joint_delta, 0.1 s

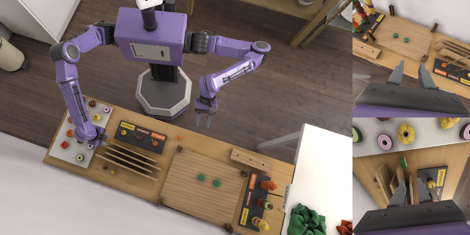R joints 134 15 20 81 -1 -65 -49, 590 -188 104, 4 16 -99, -99 15 -1, 30. L joints 152 85 53 135 52 92 23, 472 301 249, 67 0 -74, 0 -100 0, 39. Torso joints 699. Base. Camera 701 207 1303, -23 -3 -97, -12 99 0

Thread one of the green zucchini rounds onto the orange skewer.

R477530546475448436322504 B500500500
